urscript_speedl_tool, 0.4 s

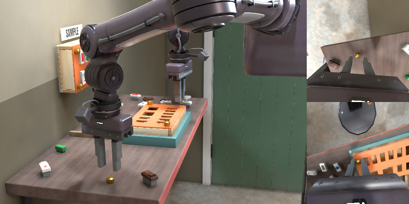R 79 346 1236, 1 100 0, -46 0 -89, 17. L -112 383 817, 0 100 0, -87 0 50, 32. Base. Camera 432, -1 28 96, 100 3 0

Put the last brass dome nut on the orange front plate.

speedl(in_tool([0.001, 0.001, 0.013, 0.00, 0.00, 0.00]), a=5) # right
rq_move(224) # right
speedl(in_tool([0.001, 0.000, 0.040, 0.00, 0.00, 0.00]), a=5) # left
rq_move(180) # left
set_base([0.000, 0.000, 0.000])
